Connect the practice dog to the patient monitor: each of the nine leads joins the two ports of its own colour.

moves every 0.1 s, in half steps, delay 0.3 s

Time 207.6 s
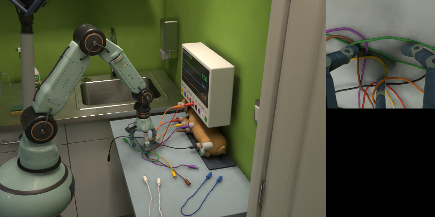C526 R478713610500600500474500596081t500451646i542524647m458524646e433582580

R500498500
R500498498
hold
hold
R500498498
hold
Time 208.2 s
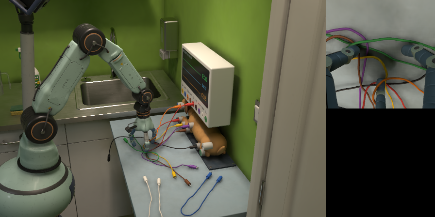C526 R478713610500600500474500596080t500452646i542524647m458525646e432582580

hold
R500498500
R500496502
R504490504
R508484506
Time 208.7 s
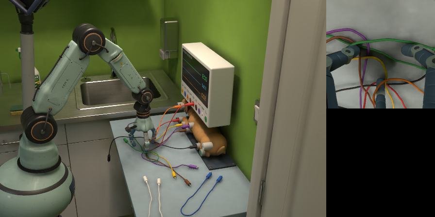C526 R478713609500600500474500596080t500452646i542524647m458525646e432581580

R510480510
R510476514
R508468514
R506460514
R502452514
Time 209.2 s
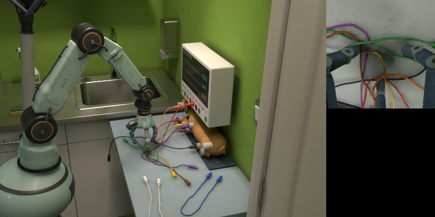C526 R480709611500600500474500596080t500452646i542524647m458525646e431581579

R498448514
R498448514
R498452512
R498462508
R498476506
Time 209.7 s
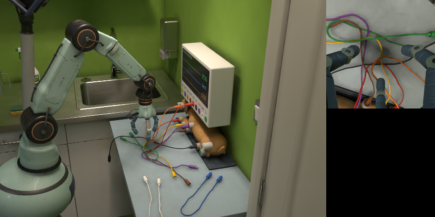C526 R481698615500600500474500596080t500452646i542524647m458525646e426577578

hold
R500498502
hold
R500500500
hold
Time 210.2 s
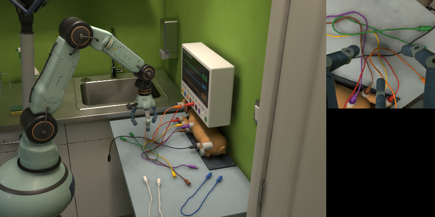C526 R480689617500600500474500596080t500452646i542524647m458525646e422575576

hold
hold
hold
hold
hold
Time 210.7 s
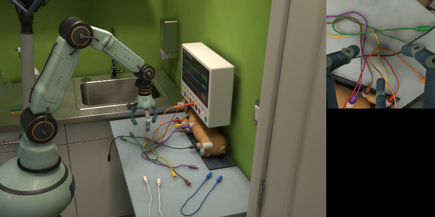C526 R480689617500600500474500596080t500452646i542524647m458525646e422575576

R498500506506506502500t500506499i495497498m505497499
R496502516514516504500t500511492i489494490m510494491
R495502528522528507500t500512491i490494490m510494491
R493502538530538509500t500512489i489494489m511493489
R493500546536544511500t500510493i490495494m510494493
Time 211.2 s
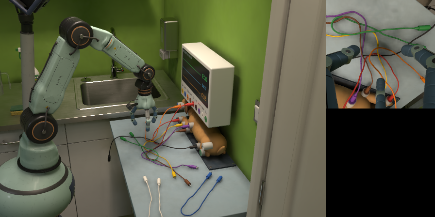C526 R480689617499600502475498597078t500453646i541523646m459524646e422575576

R491500552538548513500i491495497m509494496
R491502554538552515500i494497499m508496499
R491500556534552515500t500502499i495497499m505497499
R491500558532554515500t500504500m504498500
R489500560530554515500t500506500
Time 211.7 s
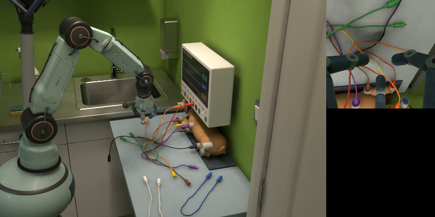C526 R478689629496595530512471595039t500472633i523514633m476514633e422574574

R489502562528556517500t500504499i497498498m503498498
R488502566528556519500t500510494i487492491m513492490
R490500568524554519500t500502499i496498498m504498498
R490502570520554520500t500507497i490494495m510495495
R488512566516552520500t500497503i507504505m493504505
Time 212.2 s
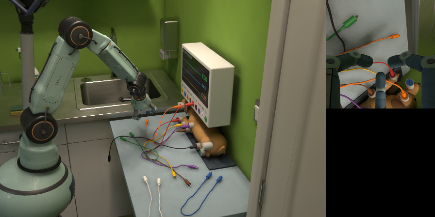C526 R475689646506583556560453564026t500478632i518511632m482510633e422574576

R489526558512546520500t500497503
R491550542504534520500
R495570524496520516500
R500564510494508512500
R500546504496502506500
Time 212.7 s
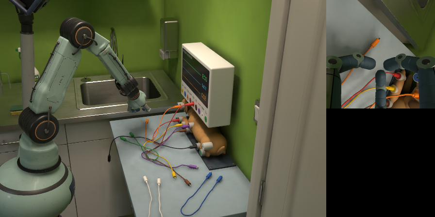C526 R473692664520576562590460519018t500481631i514508631m486508631e422577584

R500524500498500502500
hold
R500500500
hold
hold
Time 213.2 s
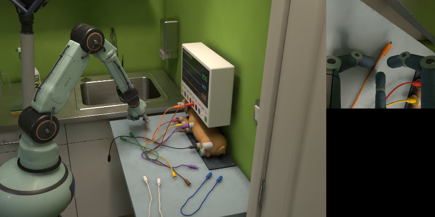C526 R472706667518580557595470512025t500479633i518510632m483510632e428584593

R508502508
R516504518
R521514529
R525524533
R521532527
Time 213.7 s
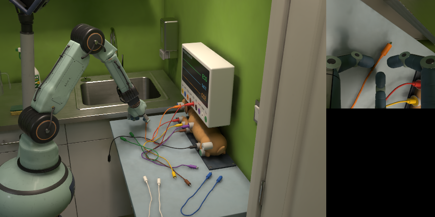C526 R473707667518580557595470512025t500479633i518510632m483510632e429585593

R514538516502500500500
R508536508
R504528504t500506500i496498500m504498500
R500516502
R500510500t500505500i496498500m504498500
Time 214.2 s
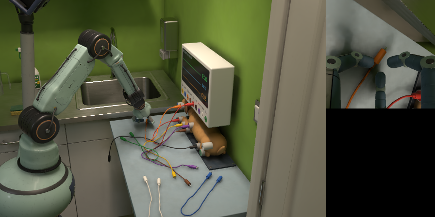C526 R478714674518580557595470512025t500479633i518510632m483510632e434592599

R502508500t500504500i496497500m504497500
R502508500i496497500
Rt500503501i496497500m503497501
Rt500498501i499500500m501498501
R504508500t500501499i497498498m502498498
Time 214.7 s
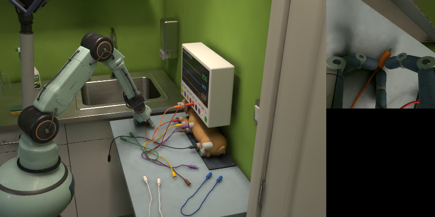C526 R477717675518580558595470512013t500487632i513508633m488508632e435595601

Rt500504497i494496496m505496496
hold
R502508500
Ri496498499
hold
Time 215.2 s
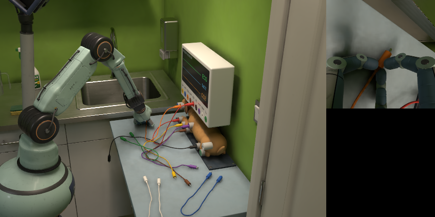C526 R478717675518580558595470512010t500487632i512507632m490507632e436595601

R502506500
hold
R502504500
R500500500
R500492500i498499501
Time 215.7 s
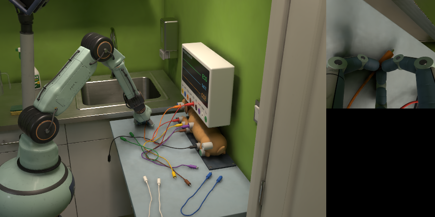C526 R478718674518580558595470512006t500489631i509505629m491506632e436595601

R500482500m503498497
R500470500t500502499i500500501m502499498
R500464500i500500501m501498499
R500468500
R500478500t500501500m501498499
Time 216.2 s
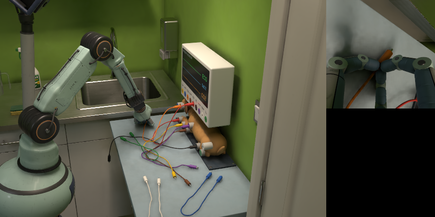C526 R478716674518580558595470512004t500489631i508504630m492506632e435593600

R500488500
Rt500502499
hold
hold
R492498498t500503498i498499499m504497497
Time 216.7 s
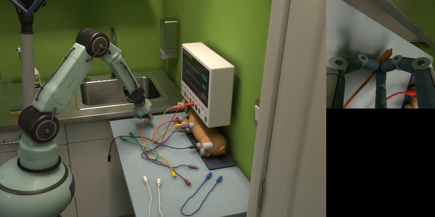C526 R478708674518580558595470512004t500489632i507504630m491506632e432589597

R480496496t500505497i495497497m507495495
R464494491i496498498m506496496
R454492487t500506497i496498498m507495495
R452484487t500507496i495497497m509494494
R460472487
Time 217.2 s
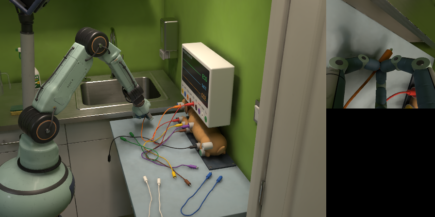C526 R476708674518580558595470512002t500490632i506503630m492506632e431588597

R482452484500506500500m509493493
R509436478500514498500t500507495i494497496
R535426467500528496500
R555424455500540494500
R569424448502548494500t500508495m510493492
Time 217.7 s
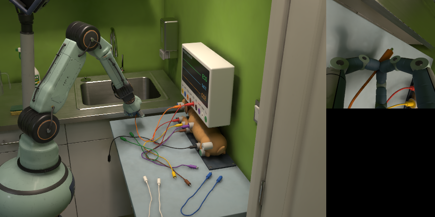C526 R466701670520580557595470510001t500490632i505503630m492506633e423581592

R571426446502552496500t500509494i492495494m512492490
R573426446504554494500t500510493i491495493m513491489
R575426444506554492500
R577434444508556492500t500510493
R577446444508556490500
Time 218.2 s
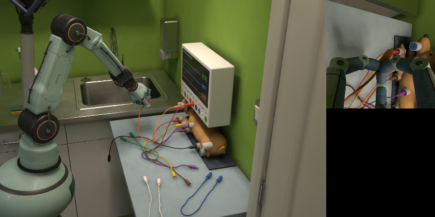C526 R482680658543577547590466474001t500491632i505503630m492506633e414572579

R575470456506548490500
R567494472504536494500
R560514489502522496500
R552522503t500509494i492495494m512491490
R538518509t500508494i493496495m511492491
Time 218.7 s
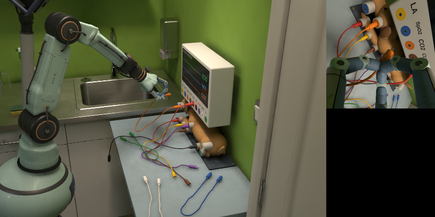C526 R503665642566571525564464433001t500491632i505503630m492506633e412570575

R524510507t500507495i494496496m510493492
R512506502
Rt500508495
hold
hold
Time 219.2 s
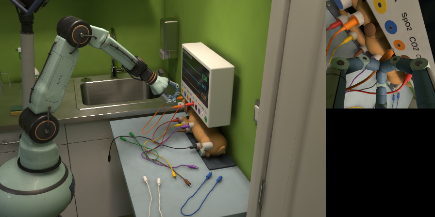C526 R515669642569570519557464426001t500491633i505503630m492506633e420575581

hold
hold
hold
R500498500500502500500
R504496502500508500500
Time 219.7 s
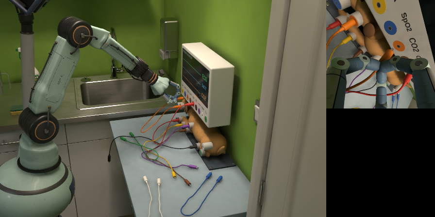C526 R515669642569570519557464426001t500491633i505503630m492506633e420575581

R508494504500512500500
R512496504500510500500
R512498502500508500500
R512502500
R512504500
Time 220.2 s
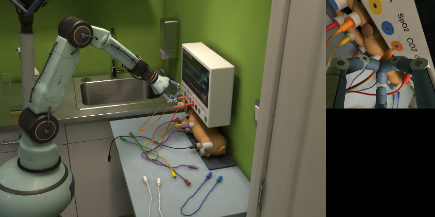C526 R516669642570570516553464424001t500491633i505503630m492506633e420576582

R512502500
R514498502
R520498504t500509494i493496495m511492491
R526500507t500510493i491495494m513491490
R530500509t500511492i490494492m514491488
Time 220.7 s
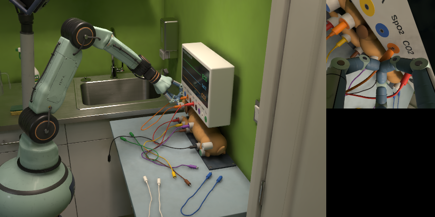C526 R519669643570570513551464422001t500491633i505503630m492506633e422577583

R534502507
R532502507i491494493
R532504507i492495494
R524504505
R516504502
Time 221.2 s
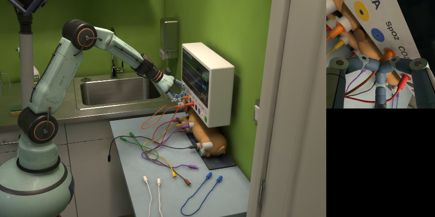C526 R522668643570570513551464422001t500490632i504502629m491505633e424579585

R508504500
R500504498
hold
R502504498
hold
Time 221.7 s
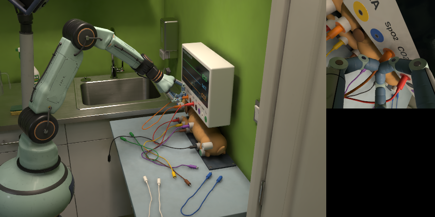C526 R522668644570570514551464422001t500490632i503502629m490505633e424578584

hold
R504502498
hold
hold
R502502498t500510493m514491488
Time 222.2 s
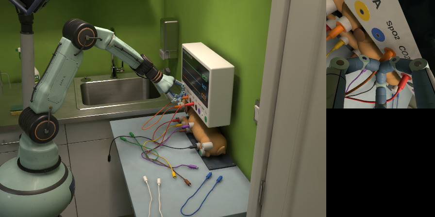C526 R521668643571570513551464422001t500490632i504503629m491506633e423578584

R500502498t500504496i498498497m508495492
R498502498t500495499i508504501m497501497
R496500498t500490500i513507503m491504499
R492498498t500489502i512507504m490505501
R488496496t500493501
R480486494m497502501
R470476491m499500500
R464466485498496498500
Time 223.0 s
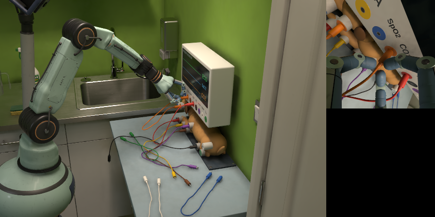C526 R520668643571570513551464422019t500482632i514508632m485509632e423577584

R463462477494488494500
R469474465486476490500t500501500
R477490455478464487500
R481504448474454487500
R479514444470448491500
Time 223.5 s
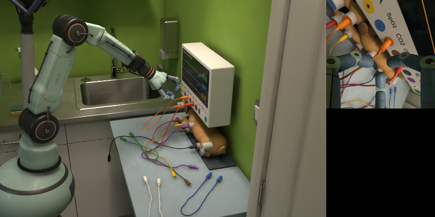C526 R513661639572568515553461425025t500479633i517510633m482510632e415572577

R479522442466448495500
R479530440464446499500
R481544438464446503500
R483554440466448505500
R485564440468448507500
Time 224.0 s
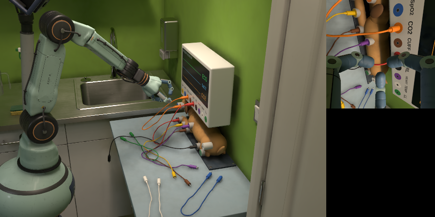C526 R507662626569566529572440465025t500480633i517510633m482510632e407567567

R483568440468446509500
R485566444470448511500
R485564446470448515500
R485560448468448519500
R485558450466450519500
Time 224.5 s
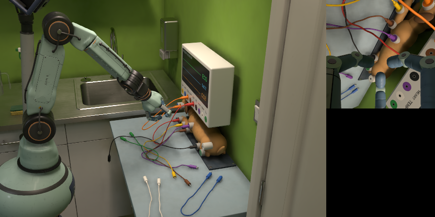C526 R502677609549579536577441524025t500480633i517510633m482510632e411568564

R487554452464452519500
R489548456461454521500
R491544460462456519500
R493540464464460517500
R495528474474470511500
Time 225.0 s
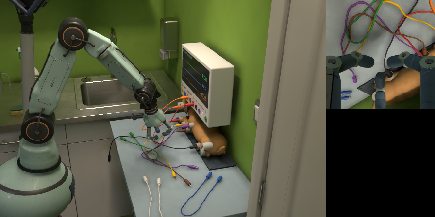C526 R497694595518595526560468573025t500480633i517510633m482510632e424573564

R496518484482480508500
R498508492490490504500
hold
hold
R500510500
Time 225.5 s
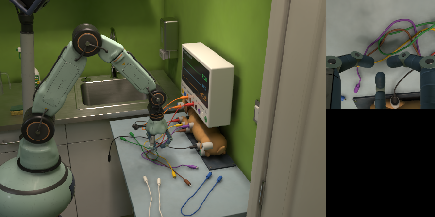C526 R494703585500600501535499594025t500480633i517510633m482510632e433579568

R500520500
R502532500
R502542500
R502544500
R502538500
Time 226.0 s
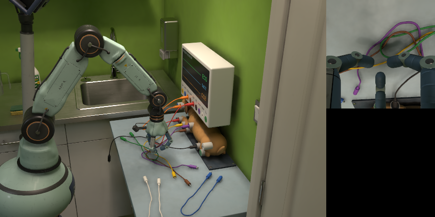C526 R494706585500600500534500594025t500480633i517510633m482510632e435581569

R500528498
R498520498t500505500i495497500m504498500
R500512500
Rt500505500i495497500m504498500
R500502500t500504500i495497500m504498500
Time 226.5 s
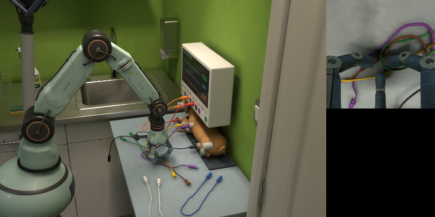C526 R495716585500600500534500594025t500480633i517510633m482510632e441585570

R500502500t500504500i495497500m504498500
Rt500504500i495497500m504498500
Rt500504500i495497499m504498500
Rt500505500i495497499m504497500
Rt500505500i494497499m504497500
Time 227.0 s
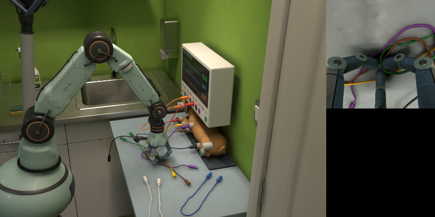C526 R495718585500600500534500594010t500487633i510506633m488507633e442586570

R498498500t500502499i496498499m505497500
R496496498t500503498i497498498m502499499
R490492494t500506496i493496495m505497496
R484490492t500509494i490494492m508495493
R478488487t500510493i488493490m510494492
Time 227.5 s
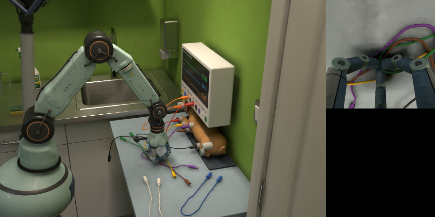C526 R494718585500600500534500594004t500490635i508505635m491505634e442586570

R476488483
R472492479
R469496477i490494492
R467498475
R467498473
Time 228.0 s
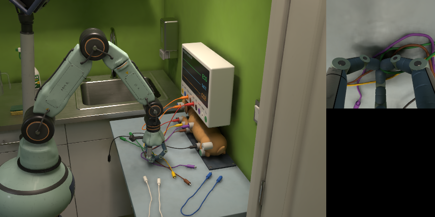C526 R490715582500600500534500594001t500491634i507504634m492505632e438583569

R467500471
R467500471
R471502469
R475502465
R483504464
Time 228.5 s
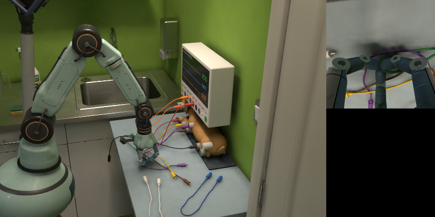C526 R481714575500600500534500594001t500491634i507504634m492505632e433579565

R487504462
R489504462
R491504464
R493504472
R494502482
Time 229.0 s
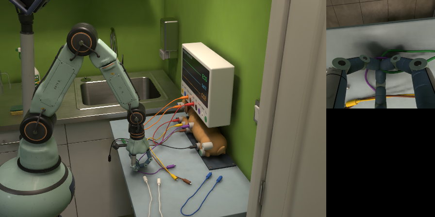C526 R475715565500600500534500594001t500491634i507504634m492505632e431577561

R496500490
hold
hold
hold
hold
